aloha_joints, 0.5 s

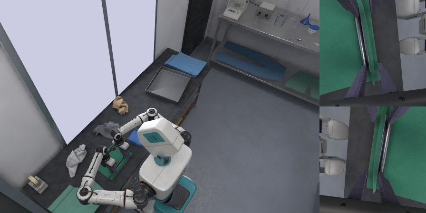R joints 86 12 -91 86 101 -93 -19, 391 -9 38, -27 -1 -96, 96 4 -27, 32. L joints 89 36 -95 101 103 -90 -23, 386 142 36, -27 -1 -96, -96 -4 27, 32. Torso joints 256. Base. Camera -202 532 1639, 33 -53 -78, -81 -58 6
[1.557, 0.630, -1.665, 1.766, 1.791, -1.578, -0.402, 0.25, 1.498, 0.213, -1.583, 1.494, 1.762, -1.630, -0.326, 0.25, 0.256, 0.000, 0.000, 0.000]

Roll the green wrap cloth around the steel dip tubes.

[1.578, 0.698, -1.683, 1.982, 1.585, -1.477, -0.248, 0.25, 1.531, 0.265, -1.615, 1.713, 1.586, -1.531, -0.164, 0.25, 0.256, 0.000, 0.000, 0.000]
